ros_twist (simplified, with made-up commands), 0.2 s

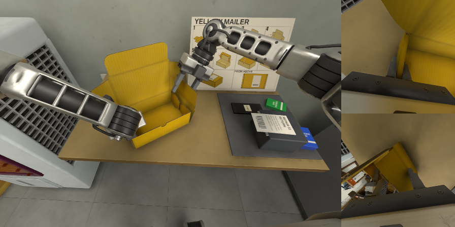R 506 -92 105, -21 47 -86, 0 -88 -48, 53. L 422 123 22, 52 23 -83, 41 -91 0, 9. Base. Head -6 50. Camera 115 -8 448, 64 -7 -77, -11 -99 0

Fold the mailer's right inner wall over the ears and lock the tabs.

right_twist: {linear: {x: -0.068, y: 0.139, z: 0.021}, angular: {x: 0.16, y: -0.13, z: 0.27}}
right_gripper: {position: 0.064}
left_twist: {linear: {x: 0.000, y: 0.000, z: 0.000}, angular: {x: 0.00, y: 0.00, z: 0.00}}
left_gripper: {position: 0.000}
cmd_vel: {linear: {x: 0.000, y: 0.000}, angular: {z: 0.00}}
head: {pan: 0.00, tilt: 0.00}
